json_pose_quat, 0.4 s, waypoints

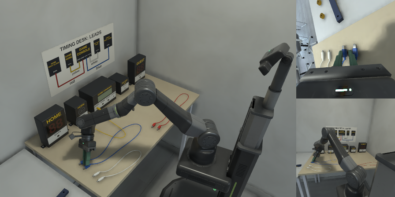R 615 340 24, -20 54 -82, 83 -35 -43, 19. Base. Camera 11 1055 1131, 28 -75 -60, -92 -38 4
{"arm": {"position": [0.615, 0.340, 0.024], "rotation": [0.297, -0.820, -0.485, -0.057], "gripper": 0.019}, "base": [0.000, 0.000, 0.000]}

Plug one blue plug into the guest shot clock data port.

{"arm": {"position": [0.606, 0.343, 0.021], "rotation": [0.296, -0.823, -0.481, -0.060], "gripper": 0.018}}
